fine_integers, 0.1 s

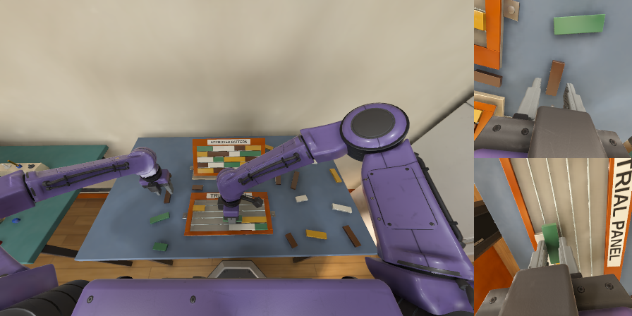R 323 18 52, -15 0 -99, 99 -1 -15, 22. L 433 306 51, -1 0 -100, -11 99 0, 40. Base. Head 0 52. Camera 126 1 664, 62 0 -78, 0 -100 0
32311,1784,5247,-21617,-21333,1649,2198,43280,30556,5102,1788,-31292,45,4003,0,0,0,5,9023

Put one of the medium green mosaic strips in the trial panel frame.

32251,2202,5121,-21360,-21554,1578,1309,43449,30873,5017,1359,-31361,23,4003,0,0,1,5,9023
